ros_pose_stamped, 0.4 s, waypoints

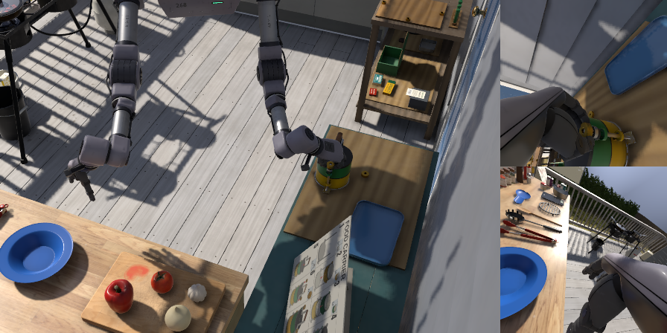R 577 -420 261, 13 -3 -99, -84 -53 -9, 96, tips 15 -12 123, 26 105 124, 5 106 125, -16 106 122, -40 102 103. L 482 396 153, -39 13 -91, -17 -98 -7, 21, tips 15 -29 124, 22 -65 125, 5 -65 125, -11 -40 62, -27 -38 56. Base. Camera 1771 -82 1500, -70 11 -71, 14 99 1
right_pose: {position: {x: 0.5774, y: -0.4197, z: 0.2614}, orientation: {x: -0.872, y: 0.485, z: -0.063, w: 0.017}}
right_gripper: {position: 0.0960}
right_thumb: {thumb_x: 0.0150, thumb_y: -0.0121, thumb_z: 0.1231}
right_index: {index_x: 0.0259, index_y: 0.1054, index_z: 0.1244}
right_middle: {middle_x: 0.0050, middle_y: 0.1063, middle_z: 0.1253}
right_ring: {ring_x: -0.0161, ring_y: 0.1062, ring_z: 0.1217}
right_little: {little_x: -0.0397, little_y: 0.1020, little_z: 0.1032}
left_pose: {position: {x: 0.4824, y: 0.3957, z: 0.1529}, orientation: {x: -0.975, y: 0.077, z: 0.202, w: 0.049}}
left_gripper: {position: 0.0209}
left_thumb: {thumb_x: 0.0150, thumb_y: -0.0292, thumb_z: 0.1238}
left_index: {index_x: 0.0221, index_y: -0.0650, index_z: 0.1251}
left_middle: {middle_x: 0.0050, middle_y: -0.0653, middle_z: 0.1249}
left_ring: {ring_x: -0.0114, ring_y: -0.0404, ring_z: 0.0619}
left_little: {little_x: -0.0271, little_y: -0.0377, little_z: 0.0561}
base: {forward: 0.0000, left: 0.0000, turn_left: 0.000}

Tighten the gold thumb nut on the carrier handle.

right_pose: {position: {x: 0.5764, y: -0.4197, z: 0.2608}, orientation: {x: -0.872, y: 0.485, z: -0.063, w: 0.017}}
right_thumb: {thumb_x: 0.0150, thumb_y: -0.0120, thumb_z: 0.1231}
left_pose: {position: {x: 0.4784, y: 0.3945, z: 0.1523}, orientation: {x: -0.834, y: 0.510, z: 0.160, w: 0.134}}
left_gripper: {position: 0.0058}
left_thumb: {thumb_x: 0.0167, thumb_y: -0.0439, thumb_z: 0.1197}
left_index: {index_x: 0.0216, index_y: -0.0585, index_z: 0.1231}
left_middle: {middle_x: 0.0050, middle_y: -0.0582, middle_z: 0.1219}
left_ring: {ring_x: -0.0115, ring_y: -0.0410, ring_z: 0.0575}
left_little: {little_x: -0.0271, little_y: -0.0382, little_z: 0.0534}
